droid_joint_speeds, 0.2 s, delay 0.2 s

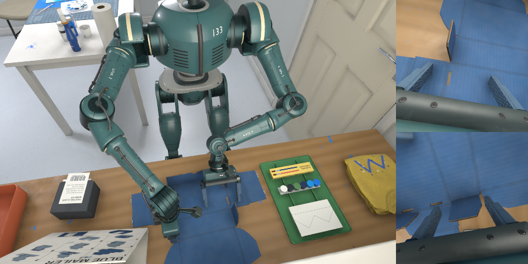R joints 86 22 -114 60 100 -66 -54, 577 -176 775, 1 1 -100, 100 1 1, 85. L joints 60 16 -93 92 19 -76 87, 519 11 759, 65 0 -76, -1 -100 -1, 110. Torso joints 355. Base. Camera 824 -136 1576, -61 11 -79, 19 98 0

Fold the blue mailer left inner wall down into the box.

[0.01, 0.01, 0.00, 0.03, 0.00, 0.00, 0.02, 0.23, 0.00, 0.00, 0.00, 0.00, 0.00, 0.00, 0.00, 0.00, 0.000, 0.000, 0.000, 0.00]
